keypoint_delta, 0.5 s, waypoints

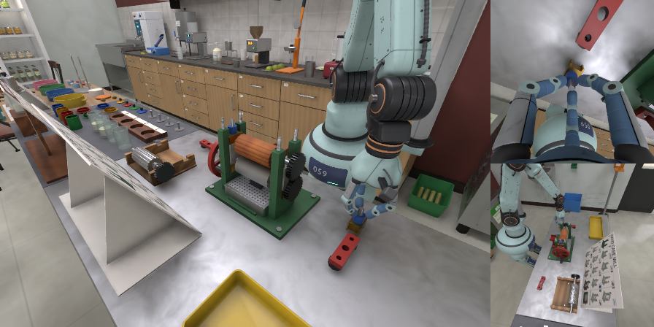R 258 365 393, 0 100 2, -72 -1 69, 21, tips 0 -18 147, 16 9 147, -16 9 147. Base. Camera 424, -1 52 85, 100 1 0

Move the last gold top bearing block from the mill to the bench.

R494332503503500496497500502t500498500i502501500m499501500 B500500500
